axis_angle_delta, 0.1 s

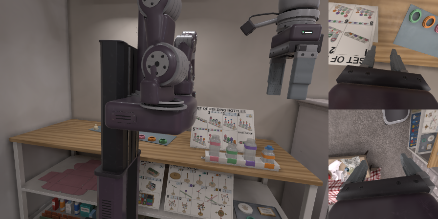R 330 -247 440, 0 0 -100, 0 100 0, 94. L 89 607 251, 2 5 -100, -100 8 -1, 42. Base. Camera 149 -669 455, -18 97 -17, 98 19 5

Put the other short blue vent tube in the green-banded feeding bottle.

right position: 0.0 0.0 0.0; rotation: -0.87 0.49 -0.02 0.1
left position: -2.1 5.4 -0.7; rotation: 0.71 0.70 0.05 1.0
base: 0.0 0.0 0.0
